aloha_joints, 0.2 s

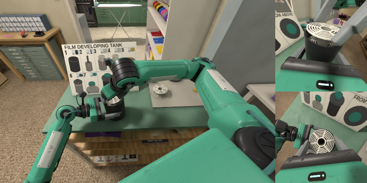R joints 78 38 -71 132 -119 94 67, 497 -82 985, 48 19 -86, 37 -93 0, 87. L joints 26 15 -35 109 -97 64 -46, 497 -82 905, -4 -97 -26, -100 4 -1, 98. Torso joints 574. Camera 128 -36 1367, 64 -30 -71, -43 -90 0
[0.457, 0.257, -0.604, 1.895, -1.688, 1.125, -0.810, 0.89, 1.358, 0.656, -1.242, 2.306, -2.078, 1.634, 1.162, 0.79, 0.574]

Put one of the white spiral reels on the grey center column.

[0.457, 0.257, -0.604, 1.895, -1.688, 1.125, -0.810, 0.78, 1.352, 0.657, -1.246, 2.306, -2.084, 1.630, 1.161, 0.92, 0.574]
